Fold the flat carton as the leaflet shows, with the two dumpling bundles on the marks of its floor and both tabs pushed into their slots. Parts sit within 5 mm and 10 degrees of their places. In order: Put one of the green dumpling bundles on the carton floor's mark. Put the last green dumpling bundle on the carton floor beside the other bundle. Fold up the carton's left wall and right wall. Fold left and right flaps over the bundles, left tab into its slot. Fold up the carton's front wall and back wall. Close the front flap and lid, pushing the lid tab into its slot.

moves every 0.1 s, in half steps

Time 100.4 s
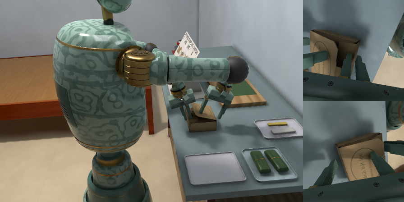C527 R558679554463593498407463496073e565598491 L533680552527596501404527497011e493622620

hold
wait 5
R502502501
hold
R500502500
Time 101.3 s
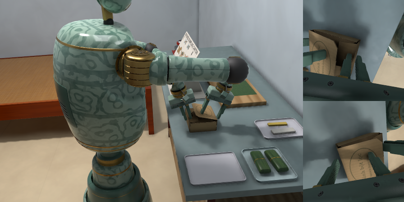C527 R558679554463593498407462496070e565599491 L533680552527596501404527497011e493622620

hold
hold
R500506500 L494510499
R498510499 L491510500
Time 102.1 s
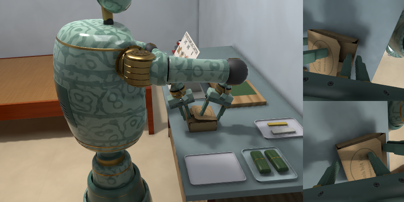C527 R558682554463593498407462496070e565600491 L532680552527596501404527497011e493622620

hold
R500502500
hold
R500504500
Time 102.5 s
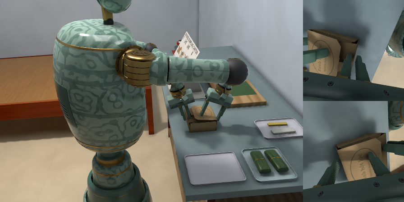C527 R557682554463593498407463496070e565600491 L532680552527596501404527497011e493622620

R500504500
R500504500 L500508500
hold
hold
hold
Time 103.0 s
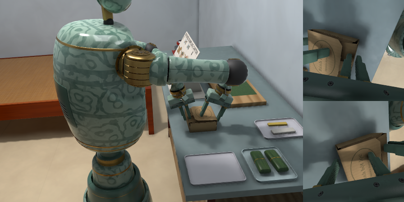C527 R557683554463593498407463496070e565600491 L532680552527596501404527497011e493622620

L502508501
R502502501 L506508501
R502504501 L506508501
R500506500 L504508500
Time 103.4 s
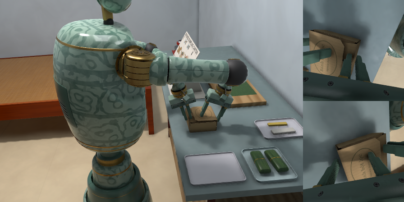C527 R558683554463593498407462496070e565601492 L534680552527596501404527497011e493621620

R500506500
R500506500 L500510500
hold
R500506500
hold
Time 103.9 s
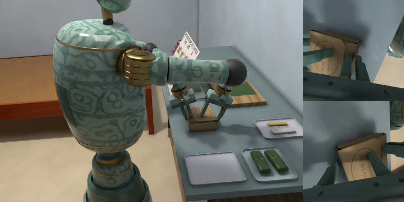C527 R558684554462593498408462496070e565601492 L534680552527596501404527497011e493621619

R500504500 L502508501
R503494499
R504486500
R504486500
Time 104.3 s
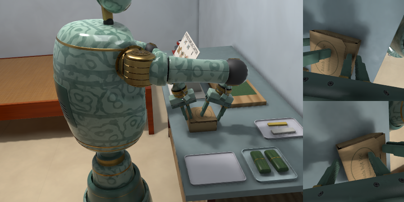C527 R558682554463593498407463496069e565600491 L534680552526597501404526497010e493621619

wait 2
R500500500
R500498500 L500508500
R503492499 L497502501
R507482499 L494492499
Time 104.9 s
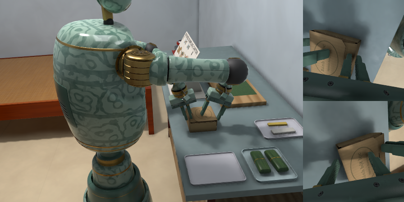C527 R558681554463593498407463496069e565599491 L534680552526597501404526497011e493621619

R511466501 L485470499
R515448501 L478448500
R520436501 L470436498
R524432501502498501507 L468432498499500502540
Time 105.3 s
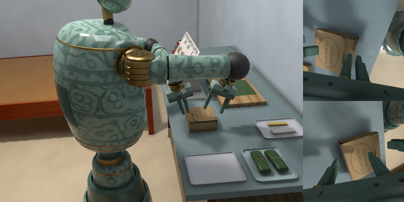C527 R562671554463593498407463496069e566594490 L530671552526597501404526497010e495615622

R521436502 L472436498499500502540e509456509
R517448502 L479448498500500500540e507464504
R509470500 L487470498500500500520e506478501
L494490499e503492499
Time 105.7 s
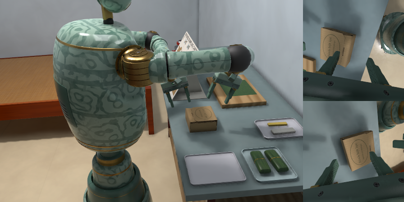C527 R566660554463593498407463495076e566588489 L525660552526597501404526497066e496607623

hold
hold
hold
hold
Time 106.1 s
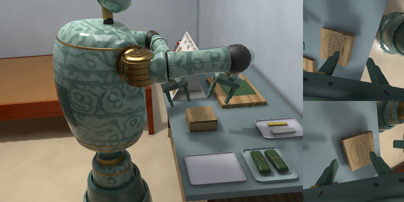C527 R566660554463593498407463495076e566587489 L525660552526597501403526497066e496607623

hold
hold
hold
hold
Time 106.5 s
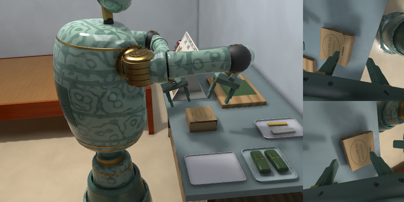C527 R566660554463593498407462495076e566588489 L525660552526597501403526497066e496607623

hold
hold
hold
hold
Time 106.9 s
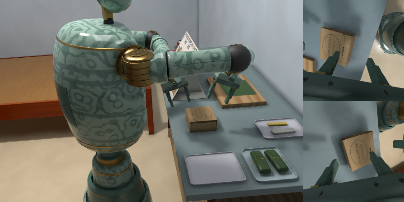C527 R566660554463593498407462495076e566588489 L525660552526597501403526497066e496607623

done
